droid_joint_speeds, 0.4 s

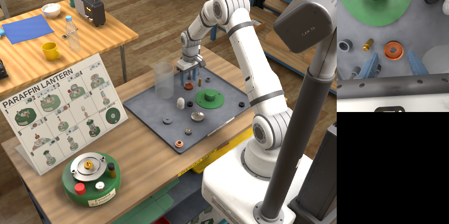R joints 15 47 94 0 39 -15, 620 -152 44, -1 0 -100, 0 100 0, 58. Torso joints 559. Base. Camera -321 721 1074, 56 -45 -69, -63 -78 0

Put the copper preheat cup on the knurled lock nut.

[0.00, 0.04, 0.00, 0.00, -0.03, 0.00, 0.47, 0.000, 0.000, 0.000, 0.000]
